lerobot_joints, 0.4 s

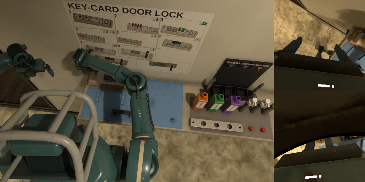R joints 90 -8 -97 60 -100 79 -110, 535 101 73, 24 -1 -97, 0 -100 1, 29. L joints 109 68 -101 112 -86 90 -122, 427 324 161, 9 2 -100, 25 -97 0, 110. Torso joints 367. Base. Camera -27 -214 1034, 44 5 -90, 12 -99 0
{"right_j1.pos": 89.8, "right_j2.pos": -7.9, "right_j3.pos": -96.7, "right_j4.pos": 60.4, "right_j5.pos": -100.1, "right_j6.pos": 79.4, "right_j7.pos": -109.9, "right_grip.pos": 26, "left_j1.pos": 109.0, "left_j2.pos": 68.4, "left_j3.pos": -101.4, "left_j4.pos": 111.9, "left_j5.pos": -85.6, "left_j6.pos": 90.3, "left_j7.pos": -122.2, "left_grip.pos": 100, "t1.pos": 366.6, "forward.pos": 0.0, "left.pos": 0.0, "turn_left.pos": 0.0}

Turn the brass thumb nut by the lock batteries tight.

{"right_j1.pos": 90.6, "right_j2.pos": -4.1, "right_j3.pos": -97.4, "right_j4.pos": 71.8, "right_j5.pos": -101.1, "right_j6.pos": 80.3, "right_j7.pos": -102.1, "right_grip.pos": 26, "left_j1.pos": 108.9, "left_j2.pos": 68.3, "left_j3.pos": -101.4, "left_j4.pos": 111.8, "left_j5.pos": -85.5, "left_j6.pos": 90.3, "left_j7.pos": -122.2, "left_grip.pos": 100, "t1.pos": 366.6, "forward.pos": -0.2, "left.pos": -0.1, "turn_left.pos": 0.0}
